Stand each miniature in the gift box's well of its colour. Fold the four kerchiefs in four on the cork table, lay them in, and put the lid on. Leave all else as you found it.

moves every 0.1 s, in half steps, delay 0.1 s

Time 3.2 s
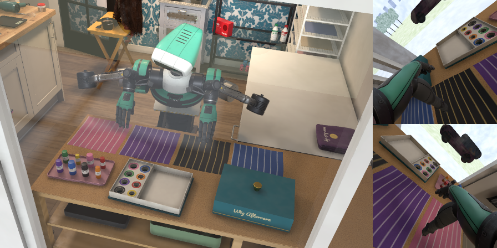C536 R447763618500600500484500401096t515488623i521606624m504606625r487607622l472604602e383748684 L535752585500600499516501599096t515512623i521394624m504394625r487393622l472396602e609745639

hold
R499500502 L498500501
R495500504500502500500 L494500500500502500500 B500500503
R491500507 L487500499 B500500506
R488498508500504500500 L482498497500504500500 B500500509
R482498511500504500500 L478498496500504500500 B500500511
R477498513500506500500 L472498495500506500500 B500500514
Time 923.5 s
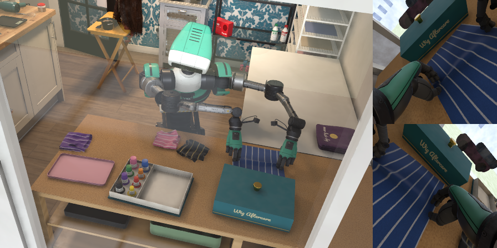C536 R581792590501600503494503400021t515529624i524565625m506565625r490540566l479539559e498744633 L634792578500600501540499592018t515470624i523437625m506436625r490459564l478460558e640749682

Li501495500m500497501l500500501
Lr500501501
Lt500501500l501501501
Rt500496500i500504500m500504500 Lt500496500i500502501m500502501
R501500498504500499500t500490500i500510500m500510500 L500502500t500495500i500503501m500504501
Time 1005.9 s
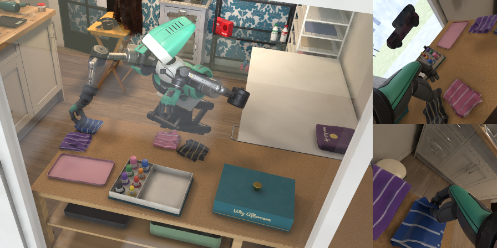C536 R378792645517598496405517524000t516540622i524554624m507554624r490542556l478542551e393733727 L492749613500600500556500583024t515473624i524434625m506434625r490460566l478461559e583737640

R502492499501500502500t502518493
R504484499e506484500
R508474498501500504500
R510466499502500506500i497490497m498491496
R512462497502500508500
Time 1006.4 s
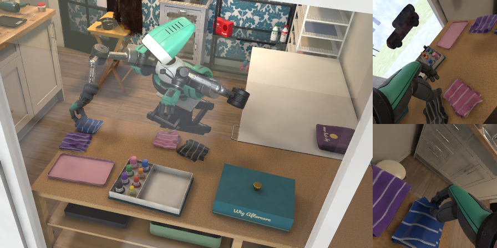C536 R379788645515599496404515524000t516540623i524555624m507555625r490542556l478542551e394731727 L492749613500600500556500583024t515473624i524434625m506434625r490460566l478461559e583738639

R512464497502500508500
R512466497502500506500t502519493m500491496
R512466497502500506500t502519492
R512466497502500506500t502520492i499489496
R510470497m499490495
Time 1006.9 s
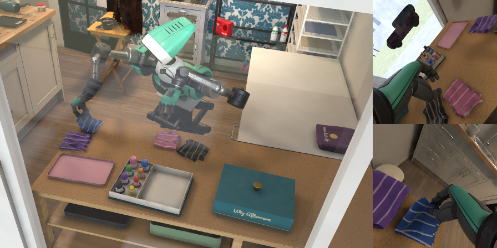C536 R382780644509600498404509525000t515540623i523555625m506554625r490542556l478542551e397727726 L492749613500600500556500583024t515473624i524434625m506434625r490460566l478461559e583738639

R508478500501500504500
R506486498
R504492499
hold
hold
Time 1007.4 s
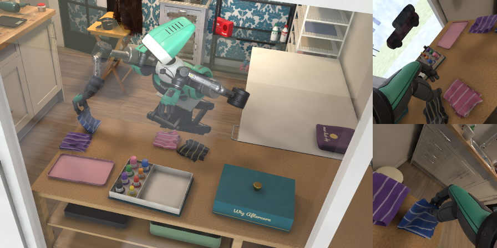C536 R383775644507600498403507525000t515540623i525554625m505554625r490542556l478542551e398725724 L492749613500600500556500583024t515473624i524434625m506434625r490460566l478461559e583738639

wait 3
R501498502
R504492501501500502500
R510482499
R517470495501498504500
R521464494501498504500
R524460496502498506500e519478493
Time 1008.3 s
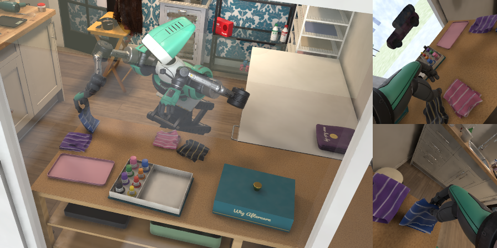C536 R386771644505600499403505524000t515540623i525554625m505554625r490542556l478542551e399723724 L492749613500600500556500583024t515473624i524434625m506434625r490460566l478461559e583738639

R524460496502498506500e521476492
R521458494502498506500
R521462492501498504500
R518464491500490506500
R516468491500482506500
